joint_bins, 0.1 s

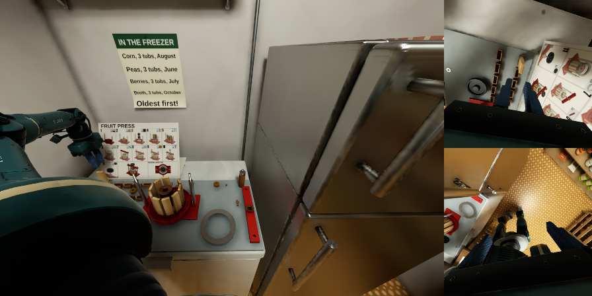R joints 150 45 -98 108 -38 108 -106, 282 -177 516, 0 1 -100, -9 -100 -1, 110. L joints 20 98 -48 45 -64 77 -107, 217 781 176, 0 -1 -100, 81 59 0, 25. Torso joints 490. Base. Head 34 34. Camera 103 50 587, 69 47 -55, 56 -83 0

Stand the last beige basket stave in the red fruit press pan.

128 128 128 128 128 128 128 255 130 118 139 115 114 132 121 57 128 128 128 128 128 128
